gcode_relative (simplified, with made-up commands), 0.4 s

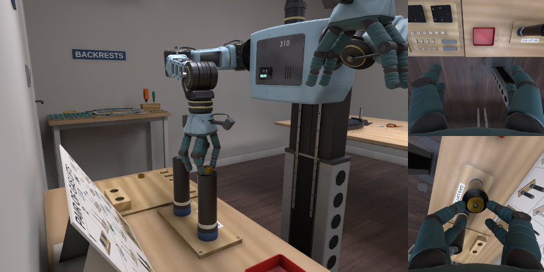R 428 61 199, 0 0 -100, 91 42 0, 34, tips 19 -25 131, 19 25 131, -19 25 131, -19 -25 131. L 321 372 412, 0 0 -100, 0 -100 0, 112, tips 19 66 131, 19 -66 131, -19 -66 131, -19 66 131. Base. Camera 758 632 416, -50 -84 -21, -86 51 0

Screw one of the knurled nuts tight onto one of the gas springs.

T1 G91 G1 X6.9 Y14.1 Z0.0 A-0.2 B-0.1 C50.2 S33.6
